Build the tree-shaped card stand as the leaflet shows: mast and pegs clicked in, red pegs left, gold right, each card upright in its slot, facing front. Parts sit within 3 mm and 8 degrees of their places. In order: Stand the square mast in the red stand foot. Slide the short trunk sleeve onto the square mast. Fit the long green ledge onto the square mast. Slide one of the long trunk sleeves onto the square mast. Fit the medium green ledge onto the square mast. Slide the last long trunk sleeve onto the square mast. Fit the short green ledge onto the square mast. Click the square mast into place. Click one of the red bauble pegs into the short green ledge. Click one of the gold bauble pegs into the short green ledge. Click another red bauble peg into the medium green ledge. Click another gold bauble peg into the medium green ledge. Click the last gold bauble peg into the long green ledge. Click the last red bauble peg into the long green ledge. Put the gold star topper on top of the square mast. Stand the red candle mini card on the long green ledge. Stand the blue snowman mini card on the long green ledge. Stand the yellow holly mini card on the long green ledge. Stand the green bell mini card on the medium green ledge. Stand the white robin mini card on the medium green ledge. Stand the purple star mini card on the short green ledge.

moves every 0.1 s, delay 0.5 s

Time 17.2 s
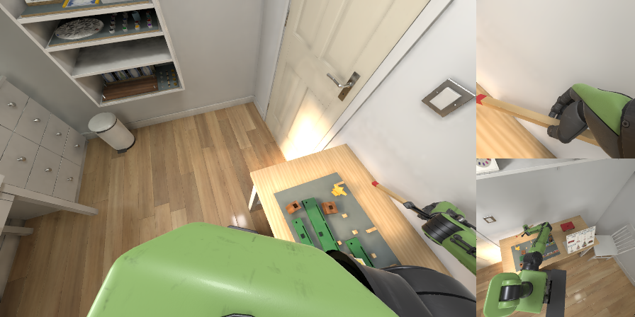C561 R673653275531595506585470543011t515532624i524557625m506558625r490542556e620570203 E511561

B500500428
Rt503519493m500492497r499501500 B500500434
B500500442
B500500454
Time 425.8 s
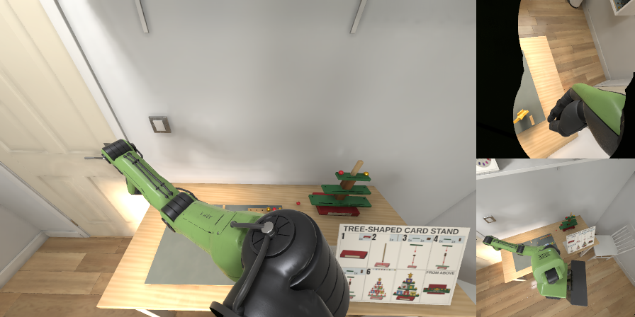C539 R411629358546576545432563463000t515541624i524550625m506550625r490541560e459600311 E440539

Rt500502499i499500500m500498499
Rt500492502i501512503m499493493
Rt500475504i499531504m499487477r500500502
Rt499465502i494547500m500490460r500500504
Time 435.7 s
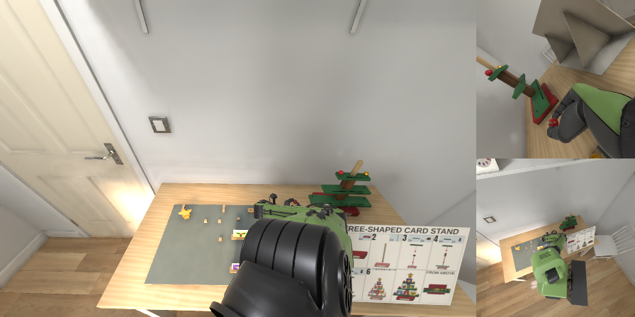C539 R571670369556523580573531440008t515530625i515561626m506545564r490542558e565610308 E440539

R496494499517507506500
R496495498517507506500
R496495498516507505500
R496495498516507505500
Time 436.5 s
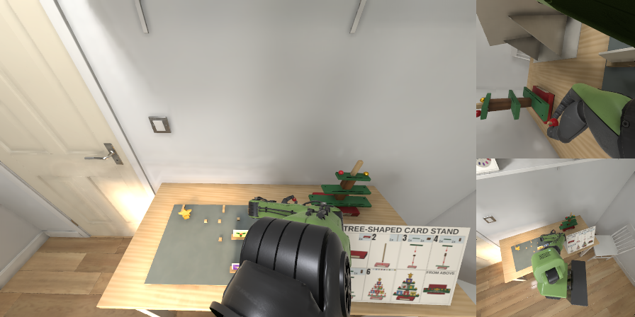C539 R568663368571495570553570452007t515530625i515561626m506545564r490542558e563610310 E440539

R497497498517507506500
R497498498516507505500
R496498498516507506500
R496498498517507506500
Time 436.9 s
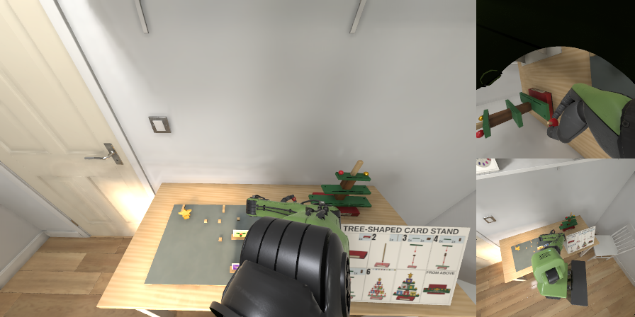C539 R566661367579484560542585467007t515530625i515561626m506545564r490542558e562610311 E440539

R497498499513506504500
R498499500506503502500
hold
hold
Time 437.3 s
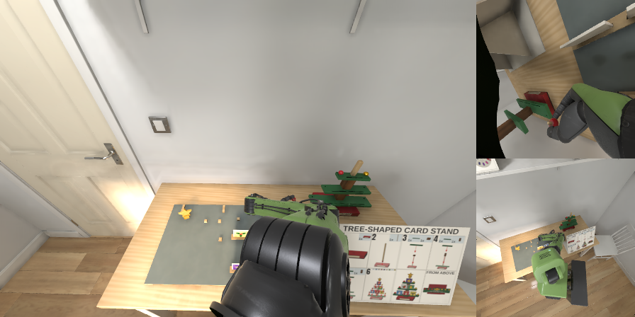C539 R565660365586478546532594486007t515530625i515561626m506545564r490542558e561610312 E440539

R499499499507502502500
R497499498514505505500
R496499499517507506500
R496499499517508506500
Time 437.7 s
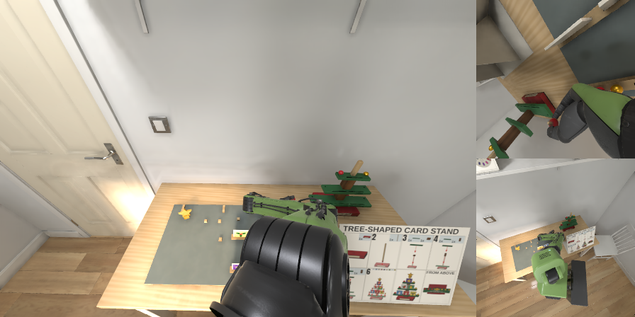C539 R564659365589476539527596496007t515530625i515561626m506545564r490542558e561610312 E440539

R497499500517508506500
R497500500516507506500
R497500500516507506500
R496500500516507506500
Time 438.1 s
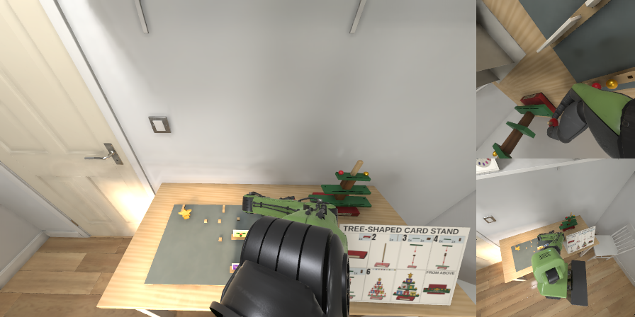C539 R563659364593476529522597510007t515530625i515561626m506545564r490542558e560610313 E440539

R497500500517507506500
R497500500517507506500
R497501501516508505500
R497501501516508505500
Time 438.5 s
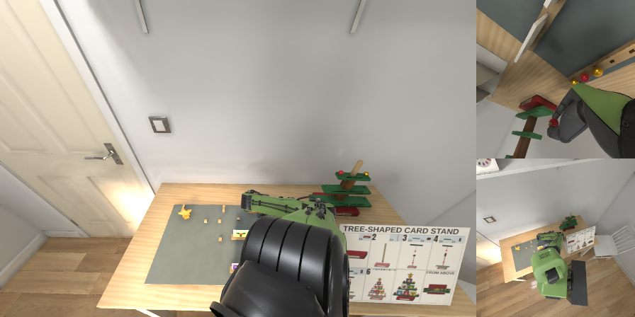C539 R562659364597479513516593532007t515530625i515561626m506545564r490542558e559610314 E440539

R498502501517507505500
R498502502517507506500
R498502501517508506500
R498503501517508505500
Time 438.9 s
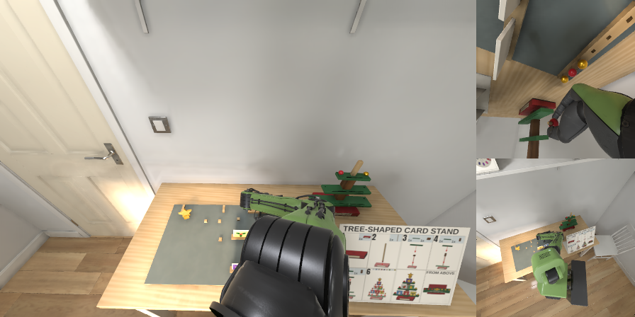C539 R561660363599486497513584553007t515530625i515561626m506545564r490542558e559610315 E440539

R499503501516508505500
R499504501516508505500
R499505500516508505500
R500506499516509505500
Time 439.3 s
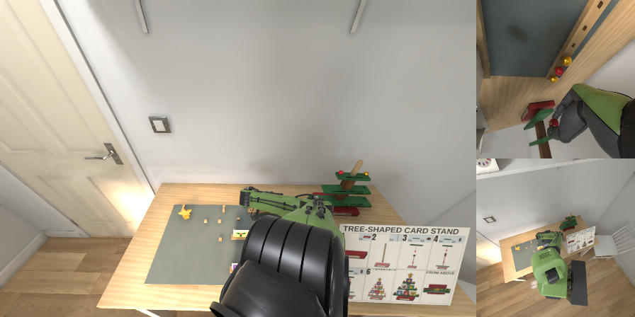C539 R560661363599497483514569571007t515530625i515561626m506545564r490542558e558609316 E440539

R500506499516509505500
R499507498516509505500
R499507498516509505500
R499506498516510504500
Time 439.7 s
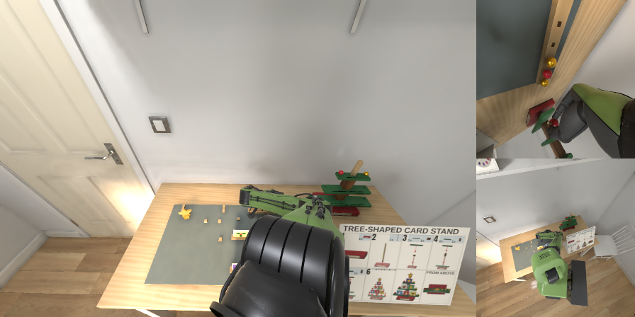C539 R559663363596510472519551584007t515530625i515561626m506545564r490542558e557610316 E440539

R498505498516510504500
R497505498516509504500
R496504499517509504500
R495503500517509504500
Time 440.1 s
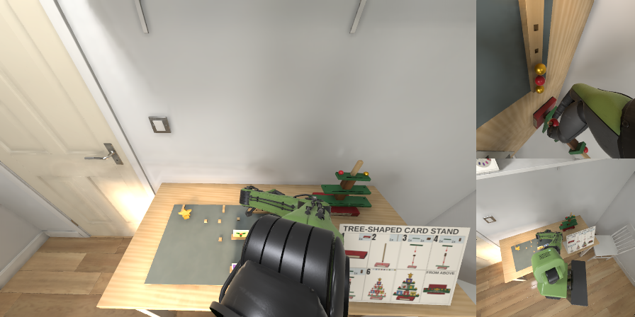C539 R559667362590525463528531591007t515530625i515561626m506545564r490542558e557611315 E440539

R495501501517508504500
R495500502516507504500
R497500502510505502500
hold
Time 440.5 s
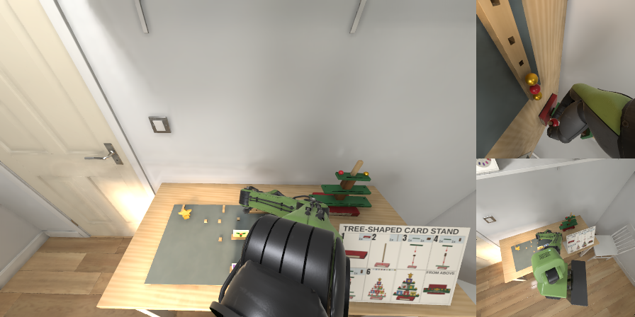C539 R558670362582540459540511591007t515530625i515561626m506545564r490542558e556612315 E440539

hold
hold
B500500504
B500500515
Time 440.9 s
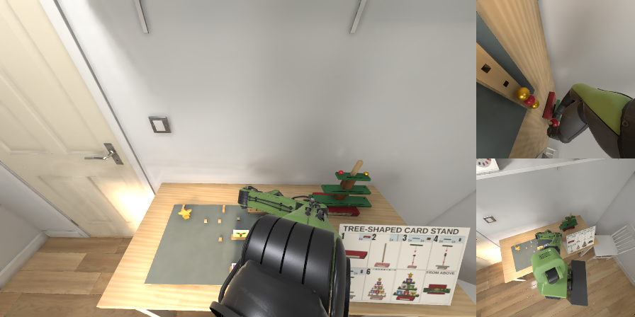C539 R555671362575552461550494587007t515530625i515561626m506545564r490542558e555612315 E440539

B500500532
R498499500 B500500548
B500500559
R498499500500499500500 B499500566
B499500569
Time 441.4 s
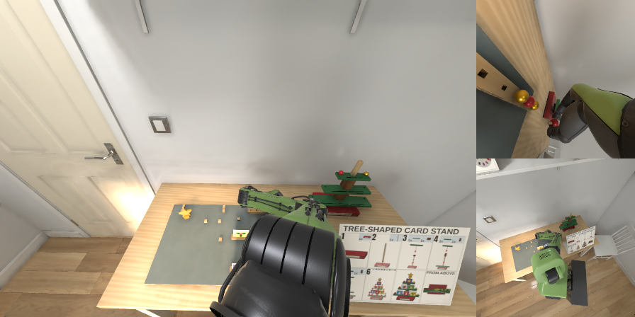C539 R555671362575552460550494586007t515530625i515561626m506545564r490542558e554612316 E440539

R500500500500500500500 B499500568
B499500561
B499500551
R501500499 B500500537
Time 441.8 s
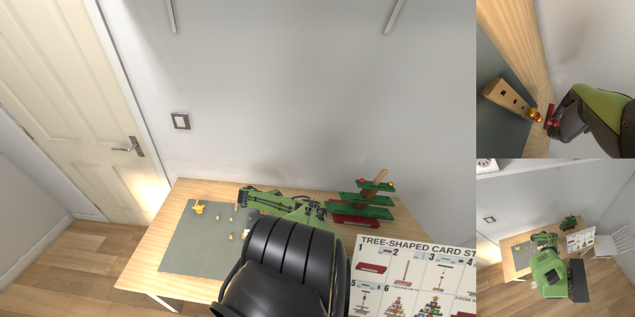C539 R555671362575552460550494586007t515530625i515561626m506545564r490542558e552612316 E440539

B500500520
hold
R501500500
hold
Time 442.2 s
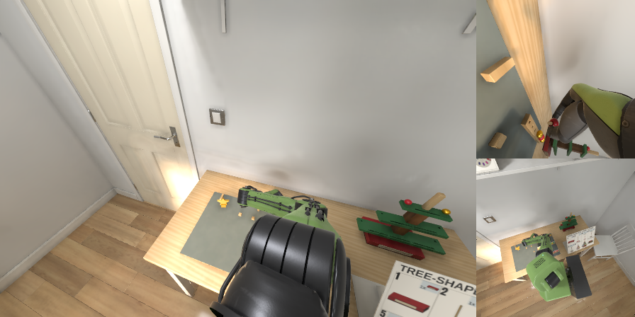C539 R555671363575552461550494587007t515530625i515561626m506545564r490542558e553612316 E440539

hold
hold
R501514502499506502500
R502527503499511504500
